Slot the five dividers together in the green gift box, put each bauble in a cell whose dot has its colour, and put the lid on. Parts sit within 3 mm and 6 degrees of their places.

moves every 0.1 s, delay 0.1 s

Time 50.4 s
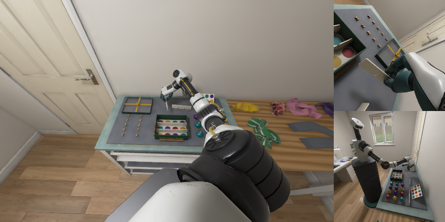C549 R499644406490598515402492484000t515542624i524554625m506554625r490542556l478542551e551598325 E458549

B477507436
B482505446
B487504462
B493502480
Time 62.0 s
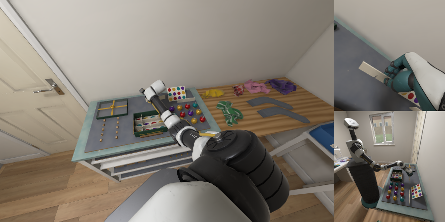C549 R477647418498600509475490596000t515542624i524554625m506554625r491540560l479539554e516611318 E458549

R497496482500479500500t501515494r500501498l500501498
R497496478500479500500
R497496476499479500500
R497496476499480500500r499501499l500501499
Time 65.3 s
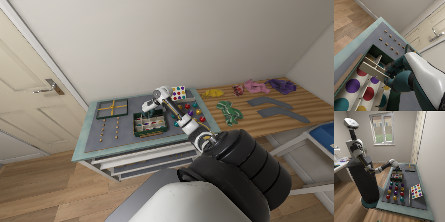C549 R469649371491600503402492481000t515542624i523554625m506554625r490543556l478542551e539617312 E458549

R499505500495500499500
hold
R499500500
hold
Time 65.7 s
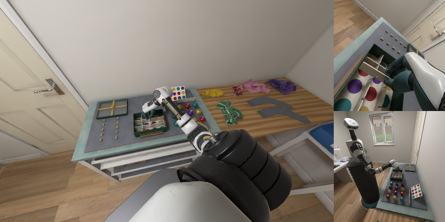C549 R469651371492600499402492481000t515542624i523554625m506554625r490543556l478542551e538616312 E458549

hold
hold
R500503498499500499500
R500507498499499499500
R500509498499499499500
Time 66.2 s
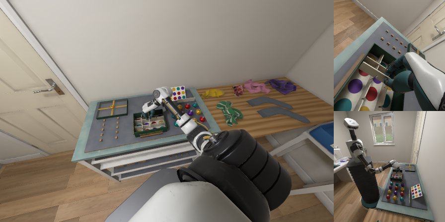C549 R469652370493600498402493481000t515542624i523554625m506554625r490543556l478542551e537616312 E458549

R500508499
R500510499
R500513499
R500516498
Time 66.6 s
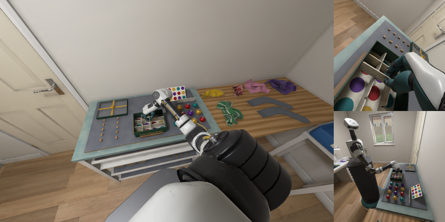C549 R470656370493600497402493480000t515542624i523554625m506554625r490543556l478542551e536617312 E458549

R500517499
R499514499
R499510499
hold
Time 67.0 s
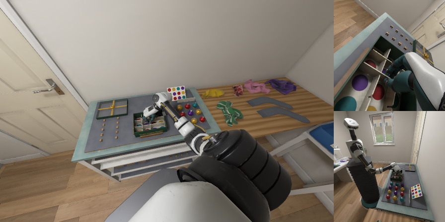C549 R469663370493600497402493480000t515542624i523554625m506554625r490543556l478542551e534618310 E458549

R500501499
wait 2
R500500499t501513495i499493497m500494497
R500501499t500504499i500498499m500498499
Rt500499500i500501500m500501500
Rt500497500i500503500m500503500
Rt500495500i500505500m500505500
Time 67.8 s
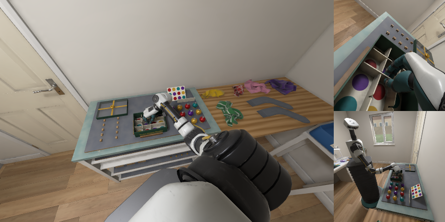C549 R469663371493600498402493480000t514541624i523555625m506555625r490543556l478542551e534618310 E458549

R500498499t500489499i500510500m500510500r500499502l500498504
R500486499t500491500i500506501m500506501r500498506l500499503
R501473500r500499504l501498506
R507463505500502500500i501500500r500499503
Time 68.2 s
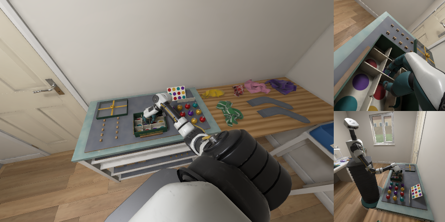C549 R470663370494600497402493480017t514532624i523563625m506564625r490541559l478540553e534618310 E458549

R515464511500505500500t501500500r500500502l500500503
R521475516500512500500l500500502
R523487518500517500500r500500502l500500502
R526496520500520500500r500500502
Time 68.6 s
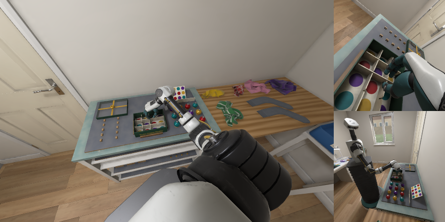C549 R474651374493600498401493487018t515530624i524563625m506564625r490541562l478540558e542614314 E458549

R530499524501521500500r500500502
R533500526501522500500r500500502
R534500527501522500500
R533500527501521500500
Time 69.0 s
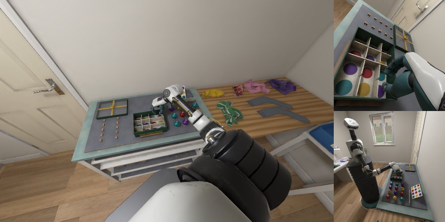C549 R485651383493600500401493514018t515530624i524563625m506564625r490541565l478539559e554610314 E458549

R533500527501521500500
R532500527501521500500
R533500527500522500500
R533500527501522500500
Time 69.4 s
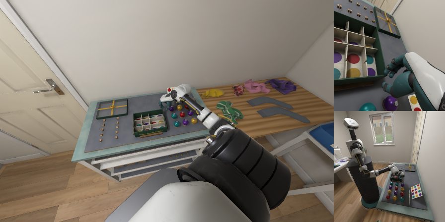C549 R498651394493600503409493541018t515530624i524563625m506564625r490541565l478539559e563605315 E458549

R533500526501521500500
R533500527501521500500
R533499527500521500500
R533500527500522500500
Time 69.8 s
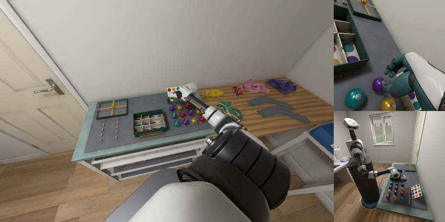C549 R510652405494600505424492565018t515530624i524563625m506564625r490541565l478539559e567602316 E458549

R533499527501522499500
R533500527501521499500
R532500527501521499500
R532500527501521500500
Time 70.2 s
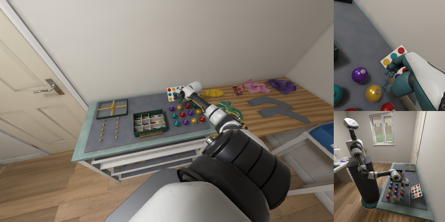C549 R524652415495600506446492584018t515530624i524563625m506564625r490541565l478539559e567601317 E458549

R531500526501521500500
R529499523501521500500
R524501520501520499500
R518508515500514499500
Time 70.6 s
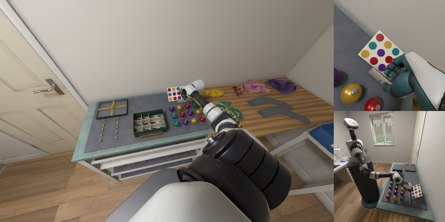C549 R536653426497600508471491595018t515530624i524563625m506564625r490541565l478539559e562600320 E458549

R512514510
R506512505
R502505501501500500500
hold
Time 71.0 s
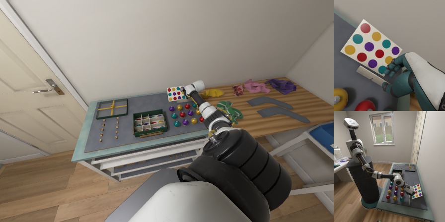C549 R542657431498600508483492598018t515530624i524563625m506564625r490541565l478539559e555601323 E458549

hold
hold
hold
R499505499t500504500i500496500m500495500
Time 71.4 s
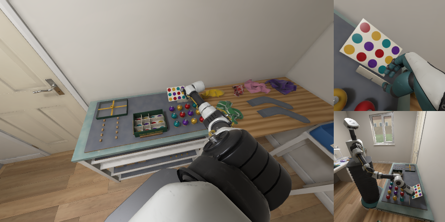C549 R542657431498600509483491598018t515530624i524563625m506564625r490541565l478539559e555601323 E458549

R498512500
R498516499t500504500i500496500m500494500
R499513499500500499500t500504500i500495500m500494499
R500507498m500494499
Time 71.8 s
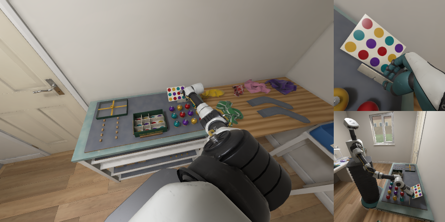C549 R542662431498600509483491598009t515534624i524559625m506558626r490541565l478539559e552602324 E458549

Rt500503500i500495500m500495500
R499498498t500504500i500495500m500496500
Ri500495500
Rt500502499i499499499m500499499
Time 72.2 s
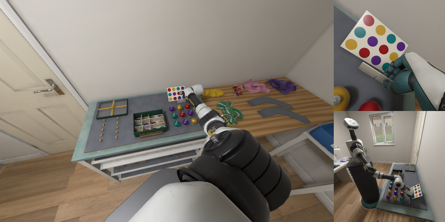C549 R542664431499600509483491598000t515537624i524553626m506552626r490541565l478539559e550602324 E458549

R500497498t501508497i498498498m499496498r500500499l500500499
R500489498t501514494i498496497m499494496r500500497l501500497
R500479499t501514495i499494498m499493497
R500465499m500493497r500500497
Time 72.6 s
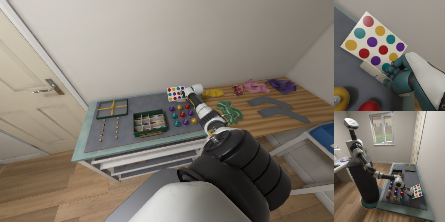C549 R542662431499600509483491598000t515540623i523553625m506552625r490541564l479539557e551602324 E458549

R500458498r500500497l501500498
R500459498l500500498
R500469498r500500497l500500498
R499483498l500500498
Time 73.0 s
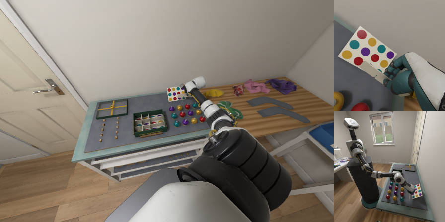C549 R542649431499600509483491598000t516539624i524553625m507551625r491541560l479539555e558599323 E458549

Rr499501497l500501498
hold
hold
R500497499r500501498l500501499
B493498500
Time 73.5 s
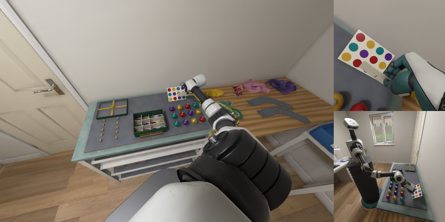C549 R542646431499600508483492598000t516539624i524553625m507551625r490541557l478540552e560598323 E458549

B480495500
B467492500
B458489499
B455488499
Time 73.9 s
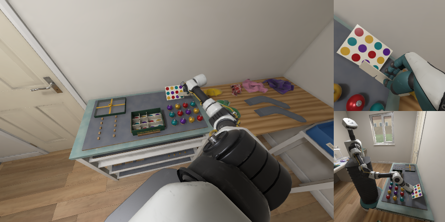C549 R543646431499600508483492598000t516539624i524553625m507551625r490542556l478541552e561597323 E458549

B457489499
B467492500
B479495500
hold
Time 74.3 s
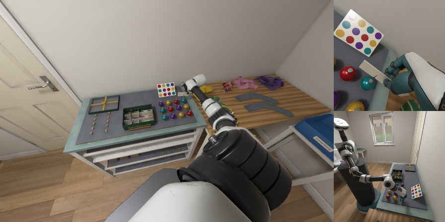C549 R540645432498600509483491598000t516539624i524553625m507551625r490542556l478541552e557598326 E458549

hold
hold
hold
hold
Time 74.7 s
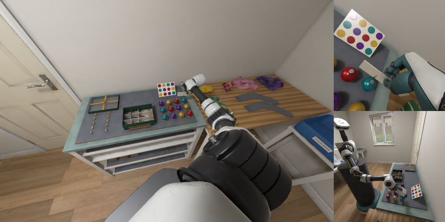C549 R542646431499600508483492598000t516539624i524553625m507551625r490542556l478541552e560598323 E458549

R503497496
hold
hold
hold
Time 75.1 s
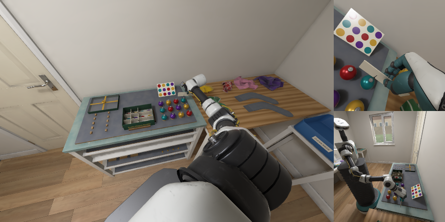C549 R542646431499600509483491598000t516539624i524553625m507551625r490542556l478541552e560598324 E458549

hold
hold
R493498494500496500500
R485497490500491500500i498495498m499493496r500501500l500501499
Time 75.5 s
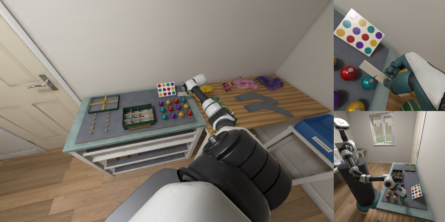C549 R542646431499600508483492598000t516539624i524553625m507551625r490542556l478541552e560598323 E458549

R475497484500486500500
R468497481500482500500
R463497479500480500500
R463497479500479500500
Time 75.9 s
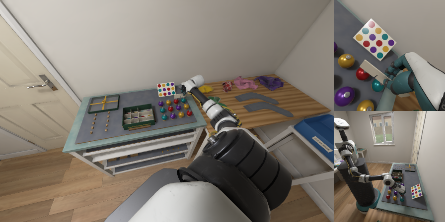C549 R532646426498600508464492593000t515539624i523553625m506551625r490543556l478542551e562599322 E458549

R463497479500479501500
R463497479500479501500
R463497480500479501500
R463497480500479500500
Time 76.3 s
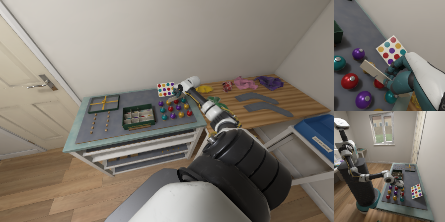C549 R518645419495600508440491580000t515539624i523553625m506551625r490543556l478542551e562600320 E458549

R462497479500479500500
R462496479499479500500
R463497479499479500500t500513495
R463496480500479500500
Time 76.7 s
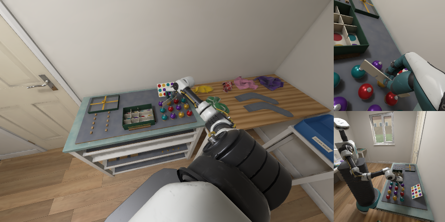C549 R504645411494600506421492560000t515539624i523553625m506551625r490543556l478542551e558602321 E458549

R463497479500480501500
R463497479500480501500
R464497480500479500500
R463497479500479500500
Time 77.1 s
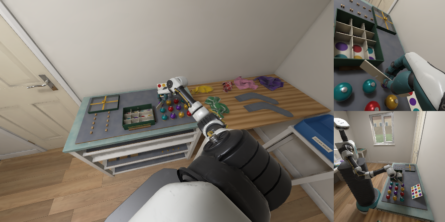C549 R490644404492600504407491537000t515539624i523553625m506551625r490543556l478542551e549605322 E458549

R463496480499479500500
R463497479499480500500
R463497480500480500500
R464497479500480500500
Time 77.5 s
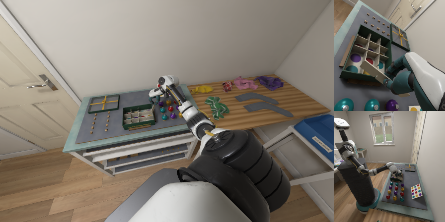C549 R476644396491600501401491510000t515539624i523553625m506551625r490543556l478542551e537606324 E458549

R464496479500479500500
R466497480500480500500
R474502485500485500500t499512495i500495498
R484507490500491500500
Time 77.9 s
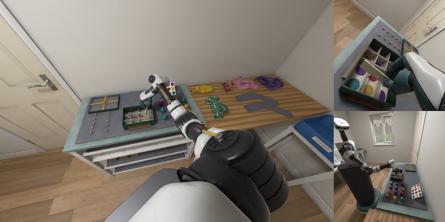C549 R462644389491600499402491484000t515539624i523553625m506551625r490543556l478542551e523606325 E458549

R494506495
Ri499497499
hold
hold
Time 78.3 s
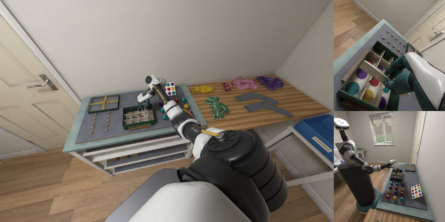C549 R460646388491600498403491479000t515539623i524553625m506551625r490543556l478542551e518605324 E458549

hold
R500501498503495501500t500514495i499495498m499492496
R501504498506491502500t500515495i499494498
R501506498505492502500m499491495
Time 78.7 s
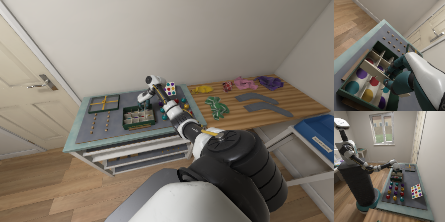C549 R460646388491600500404491475000t515539623i524553625m506551625r490543556l478542551e518605324 E458549

R501506498
R501504497
R500503497
R500503498498500499500
